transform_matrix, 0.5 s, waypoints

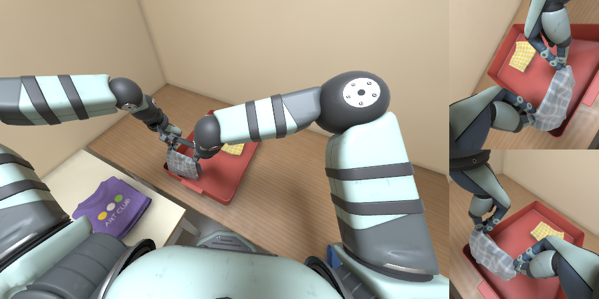R 399 138 171, -21 45 -87, 92 -20 -33, 0, tips 11 36 104, 19 39 104, 5 42 104, -8 37 47. L 442 238 172, -31 24 -92, -79 48 39, 0, tips 12 -33 104, 23 -40 105, 4 -43 103, -8 -36 47. Base. Head 5 55. Camera 125 8 638, 57 5 -82, 9 -100 0
right matrix: 0.327 0.922 -0.208 0.399 0.867 -0.205 0.454 0.138 0.376 -0.329 -0.866 0.171; gripper: 0.000; thumb: 0.011 0.036 0.104; index: 0.019 0.039 0.104; middle: 0.005 0.042 0.104; ring: -0.008 0.037 0.047
left matrix: -0.536 -0.785 -0.310 0.442 -0.843 0.481 0.240 0.238 -0.039 0.390 -0.920 0.172; gripper: 0.000; thumb: 0.012 -0.033 0.104; index: 0.023 -0.040 0.105; middle: 0.004 -0.043 0.103; ring: -0.008 -0.036 0.047
base: 0.000 0.000 0.000
head: 0.088 0.961

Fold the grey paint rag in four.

right matrix: 0.367 0.883 -0.294 0.421 0.850 -0.190 0.490 0.130 0.377 -0.430 -0.820 0.138; thumb: 0.015 0.056 0.095; index: 0.016 0.029 0.100; middle: 0.004 0.035 0.100; ring: -0.008 0.036 0.047
left matrix: -0.539 -0.736 -0.409 0.463 -0.842 0.465 0.273 0.229 -0.011 0.492 -0.871 0.139; thumb: 0.015 -0.053 0.096; index: 0.017 -0.031 0.100; middle: 0.004 -0.037 0.100; ring: -0.008 -0.035 0.047
